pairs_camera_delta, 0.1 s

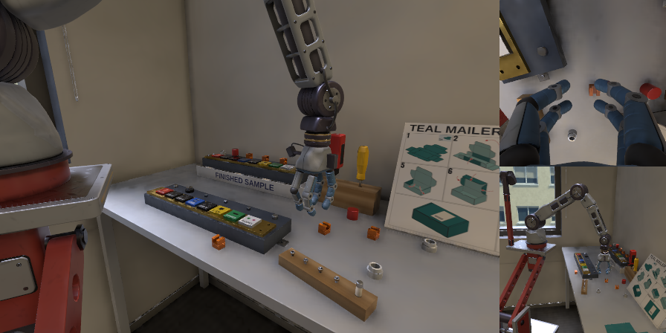R 157 94 605, 1 97 26, 77 -17 61, 36, tips 18 -26 147, 18 26 147, -18 26 147, -18 -26 147. Camera 324, -1 -97 -25

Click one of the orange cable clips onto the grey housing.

position x=+35 y=+17 z=-6 rotation rx=+0.1 ry=+1.4 rz=+0.4 grip=+1 thumb thumb_x=+0 thumb_y=+0 thumb_z=+0 index index_x=+0 index_y=+0 index_z=+0 middle middle_x=+0 middle_y=+0 middle_z=+0 ring ring_x=+0 ring_y=+0 ring_z=+0
